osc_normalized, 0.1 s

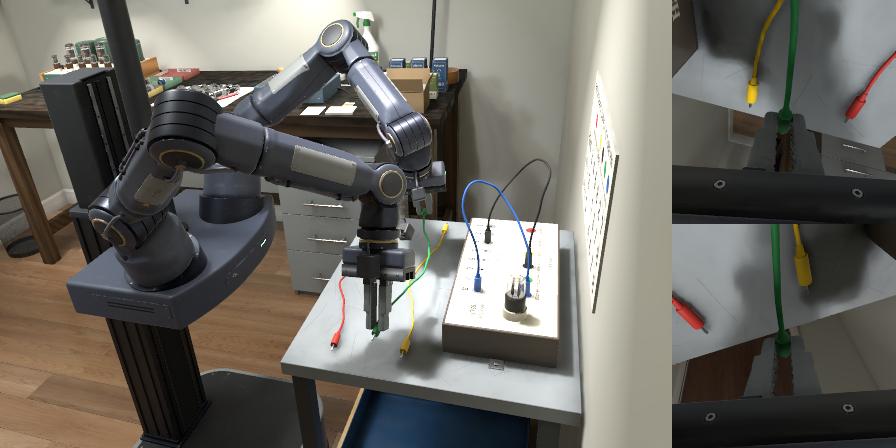R 538 -246 912, 5 -42 -90, 98 -17 14, 11. L 534 166 914, 4 41 -91, -98 -15 -11, 11. Base. Camera 763 -962 1492, -32 82 -47, 94 32 -9

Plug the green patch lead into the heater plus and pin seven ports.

[0.026, 0.002, 0.051, 0.083, -0.057, -0.055, 1.00, 0.028, -0.009, 0.052, -0.088, -0.043, 0.042, 1.00, 0.000, 0.000, 0.000]
